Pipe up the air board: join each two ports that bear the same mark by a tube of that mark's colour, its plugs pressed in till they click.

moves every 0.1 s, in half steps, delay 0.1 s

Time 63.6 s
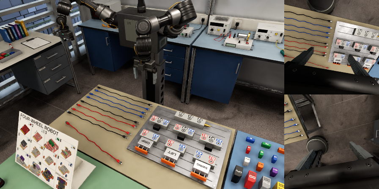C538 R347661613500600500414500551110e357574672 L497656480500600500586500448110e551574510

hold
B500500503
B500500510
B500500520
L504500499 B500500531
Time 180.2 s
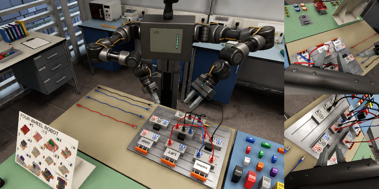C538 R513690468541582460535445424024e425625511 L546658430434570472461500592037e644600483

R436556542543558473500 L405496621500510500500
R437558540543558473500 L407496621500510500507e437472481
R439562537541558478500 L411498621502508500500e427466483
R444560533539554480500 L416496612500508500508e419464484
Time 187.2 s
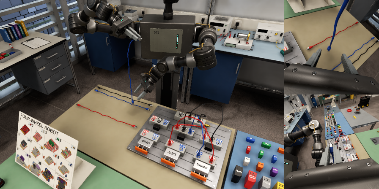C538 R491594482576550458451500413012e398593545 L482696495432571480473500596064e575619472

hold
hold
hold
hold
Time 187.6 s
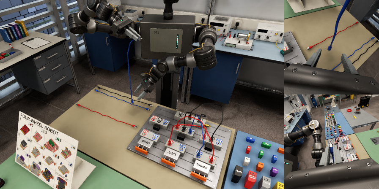C538 R491594482576550458451500413012e398593545 L482696495432571480473500596064e575619472

hold
hold
hold
hold
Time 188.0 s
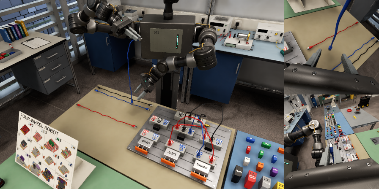C538 R491594482576550458451500413012e398593545 L482696495432571481473500596064e575619472

hold
hold
L498502498500502500492
L495506497500502500485
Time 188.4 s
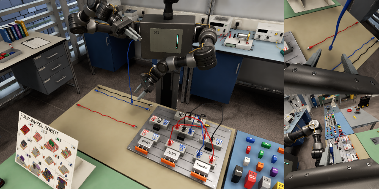C538 R491594482576550458451500413012e398593545 L482696495432571481473500596064e575619472

L489514492
L482520489500500500493
L478526487
L478526489500500500493
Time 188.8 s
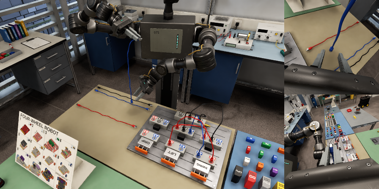C538 R491594482576550458451500413012e398593545 L479699493432571481473500596042e574621472

L476524491
L479524493500500500493
L481520495
L485516496
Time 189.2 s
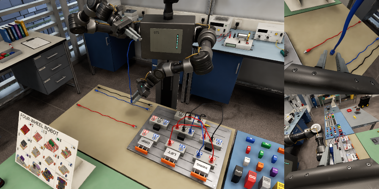C538 R491594482576550458451500413012e398593545 L475704491432571481473500596028e571626473

hold
hold
hold
L500500500500500500496
L500500500
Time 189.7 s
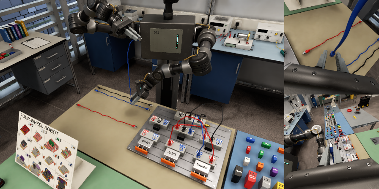C538 R491594482576550458451500413012e398593545 L473706491432571481473500596028e570628474

hold
hold
L500500500500500500476
hold
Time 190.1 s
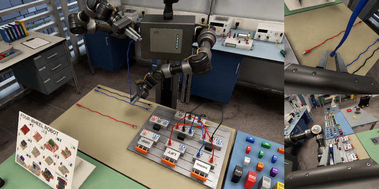C538 R491594482576550458451500413012e398593545 L473706491432571481473500596024e570628474

hold
hold
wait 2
R500498500498500502500 L502498500
R500498500496500503500 L504494499
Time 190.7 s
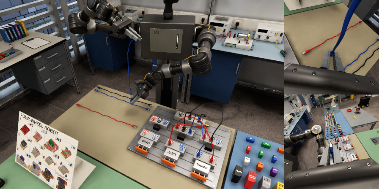C538 R491594482576550458451500413012e398593545 L473706491432571481473500596012e570628474

R500500500491496507500e501488506 L509486495
R502500502484490513500 L519478489
R502500502473484520500 L533468477
R503502504462480528500 L550460468e554460484
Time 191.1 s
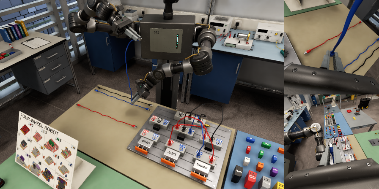C538 R491594482575551457454493412012e398592546 L475704490432571481473500596012e572626473

R502510502453474537500 L568450455e579448484
R504518501448468544500 L583444449e599448485
R506540497445464549500 L598440439e622446490
R509556491443464551500 L607434431
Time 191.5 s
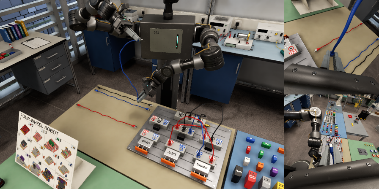C538 R491596482570555454475459413012e399589547 L487695482432571481473500596012e586618470

R514580474445462551500 L615434428
R522592456447460552500 L617434428
R536598432447458552500 L620436425e640458530
R551596411447458554500 L622440425500498500500e633462539
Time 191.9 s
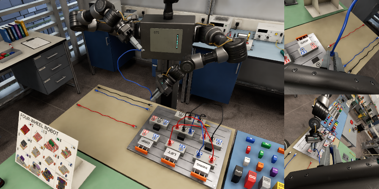C538 R494610478563560450515427433012e401590543 L508682469432571481473500596012e613608471

R563584397449458554500 L622444425502490500500e618464545
R571574392452458556500 L625446427502482498500
R576564387452456556500e604498414 L626446426503468493500
R580558387454456555500e613494420 L625450429503454491500
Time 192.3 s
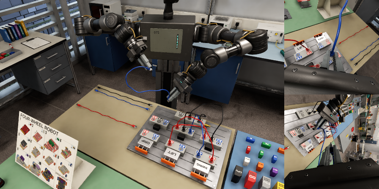C538 R505627459555564446558424469012e414593526 L532671454433571478468500595012e637601479

R580554385456456557500e625492427 L625456427503444493500
R580554387458456557500e632496434 L626464424501440494500
R582560389460454559500e639502443 L630476422499440496500
R583566393462454556500e644512450 L632488422498440498500
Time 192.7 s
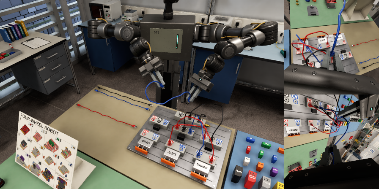C538 R520639437546568443586450510012e437592512 L556662440447574459439500579012e650595488

R580580401467460551500 L630512424494440501500
R574594412474466542500 L625536427492440503500
R560612430480474531500 L606574438490444503500
R546626445485482522500 L583606449490450503500e510562488
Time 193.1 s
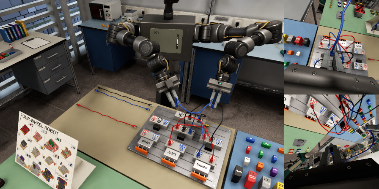C538 R535654418538571440590487542012e464597502 L581663425467573440413500549012e658598493

R529640463492490513500 L554630468492466503500e501570482
R517644479495496505500 L532636481494480503500e497576480
R507644491498498500500 L515634494
R504634497 L506618499e498582486
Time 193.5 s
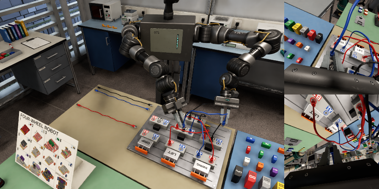C538 R542680409536571439586500551012e479615499 L594686417481569431403500526012e660611490

R500616502 L500598500498500500500e497574492
R501596504 L498578500
R498570502 L496556503
R498550502 L496536503
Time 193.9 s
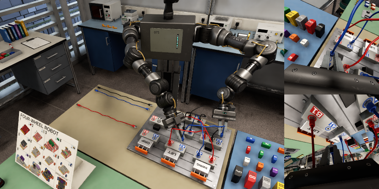C538 R543703409536571439586500551012e482631499 L595706417482569430403500525012e659624489

R498526500 L496520503
R500514500
L498504500
hold
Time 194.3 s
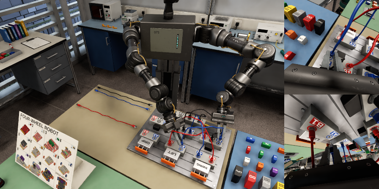C538 R543711409536570439586500551012e484637499 L595711417482569430403500525012e658628488

hold
hold
hold
hold
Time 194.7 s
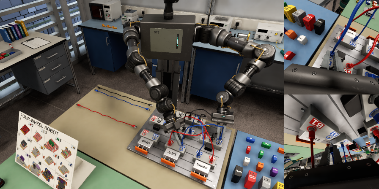C538 R543711409536570439586500551012e485637499 L595711417482569430403500525012e658628488

hold
R498500500
R498504500 L498504500
R498512500 L498512500
R498520502 L498518498
R498522502 L498520498
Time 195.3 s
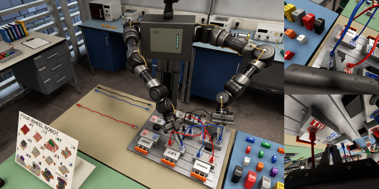C538 R543712409536570439586500551012e485638500 L595712417482569430403500525012e658628488

R500520500 L498518500
R500516500 L498516502
R500514500 L500516500
R500516500 L500518500
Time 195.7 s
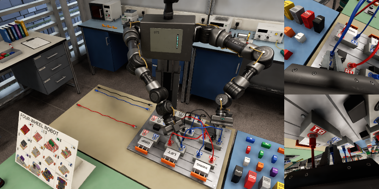C538 R543716409536570439586500551012e486641500 L595716417482569430403500525012e657631488

R500522498502500502500 L500522498502500498500
R498530498505500503500 L500532498506500497500
R497542496507500505500 L501542496510500497500
R495550497511500504500 L503554493512502498500
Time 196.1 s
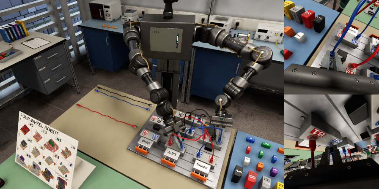C538 R543717409536570438586500551012e489644501 L595716417482568429403500524012e656632487

R495552497 L501552492512502498500
hold
hold
hold
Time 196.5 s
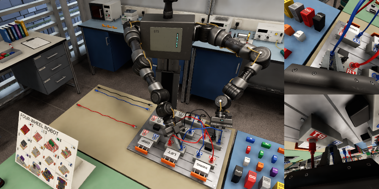C538 R543718409536570439586500551012e494648503 L595718417483569430403500524012e655633486

hold
hold
R496532499 L499530494506502499500
R496518499505500503500 L499518496504502499500e500498500
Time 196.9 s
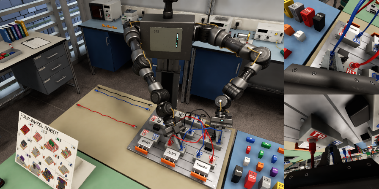C538 R543718409536570439586500551012e493647503 L595718417483569430403500524012e655633486

R498506500502500502500 L498506498502502500500e504490501
R498498500500500500500 L498496498500502500500
R498494500 L498494498498500500500
hold
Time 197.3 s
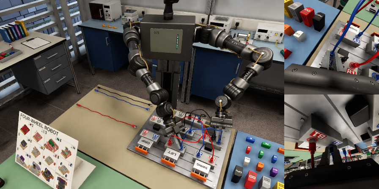C538 R543718409536571439586500551012e487644501 L595718417482569430403500525012e656632487

L498492498
hold
hold
R498494502500500498512 L498494498498500500512
hold
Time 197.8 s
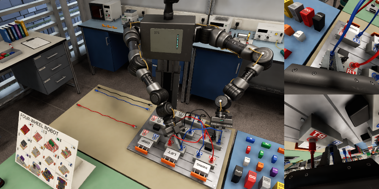C538 R543718409536571439586500551012e487643501 L595718417482569430403500525012e656632487

R498496502 L498496500
hold
L498502502
hold
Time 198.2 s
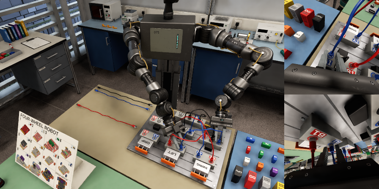C538 R542717410537570439586499551024e487643501 L595717417482569430403500525024e656631487

hold
hold
hold
hold
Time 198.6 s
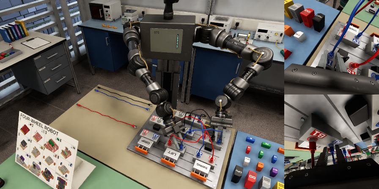C538 R543718409537571439586499551024e487643501 L595718417482569430403500525024e656632487

hold
hold
R498498502500502500500
R497492507503504495500 L500498502
R490476516508512489500 L501490508
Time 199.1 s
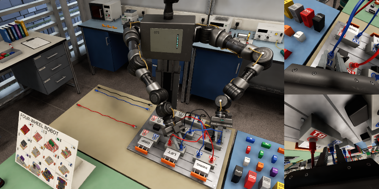C538 R542718410536571439586499551024e486643501 L595718417482569430403500525024e656632487

R485456522515520482500 L502478516
R482424529526530472500 L508456527
R480394531533540465500 L511434533
R479368536540548460500 L513406532
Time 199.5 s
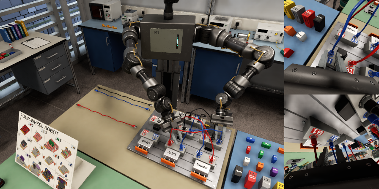C538 R540710413537572442591485539024e477637499 L596714419482569430403500525024e659629489

R480356543546554455500 L508386527500502500500e531436530
R474356556550558454500 L503370518502506500500e524424527
R465370576550560456500 L494368511504514497500e518424526
R452398600552562458500 L479366511507528495500e514430524
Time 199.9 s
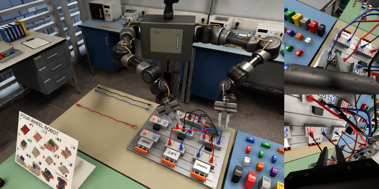C538 R536684421540576449588453498024e463623498 L598693425481569430404500526024e665618495

R446432623553562460500 L466370519511544492500e512432527
R442472636553562464500 L452378531511554492500e505438521
R442506642554564466500 L440386543509560495507e498444516
R446540638554564468500e414536531 L426406558508560497500e497468507
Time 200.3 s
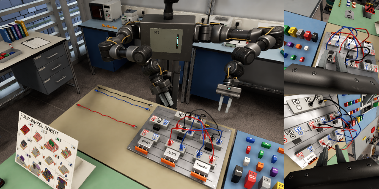C538 R527669443542580458561441448024e445619502 L592668429467573440413502550024e668605500

R449564633554566468500e418542535 L418422571506562499515e490462503
R456586622556566469500e430558535 L411444582504562501500e488468500
R462602613557564473500 L408460591501562504509e485474496
R472622595555564476500 L409482595499562506500
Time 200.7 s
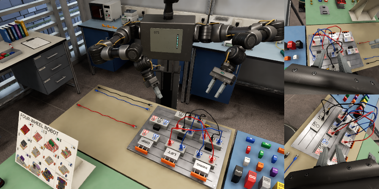C538 R517679469544583467518456412024e429627509 L577652442448576461440500580040e667598501

R481630574550560480500 L411498594497560509508
R489630548542552484500 L418518587497550509500
R494616527535540489500 L428530573497538509507
R498590512523528492500 L443534551499522506500
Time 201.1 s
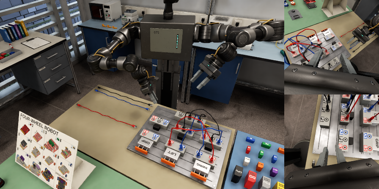C538 R513702484545586477475487404024e423646515 L560651460434573483475500597057e664598498

R499566506514518496500 L459532535
R500538502506508497500 L477522520
R500518500 L489512510
R502504500 L496504503
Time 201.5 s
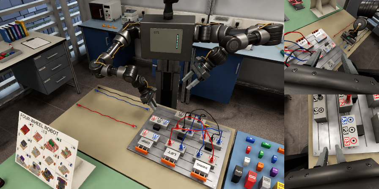C538 R513717485546587481462500408024e424657519 L552657468430571489484500599064e660600493

hold
hold
hold
B499500499
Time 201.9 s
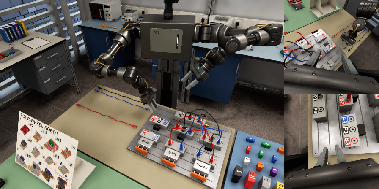C538 R513717485546587481462500408024e424658519 L551658468430571489484500599064e659601493

B490500491
B475500478
R499498506 B461501464
R498494512 L498492516 B454502457
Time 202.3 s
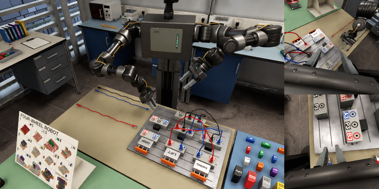C538 R510718491545587480458501409024e423657527 L548659472430571492488499599064e658601494

B457502460
R498498502 B468501472
B485500488
hold
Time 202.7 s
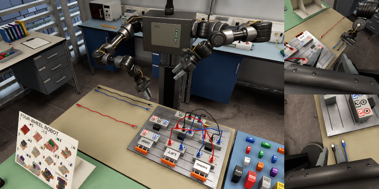C538 R504716514543586473449499414024e420657557 L539656492430571498498501600064e650601498

R502506488
L499502496
R499496506500500500500
R499496508
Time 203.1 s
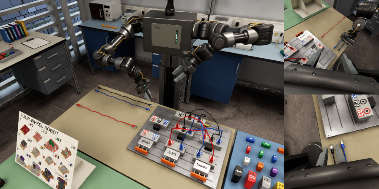C538 R504718511543587475449500414024e421658558 L539658488429571499498500600064e650601499

hold
hold
hold
hold
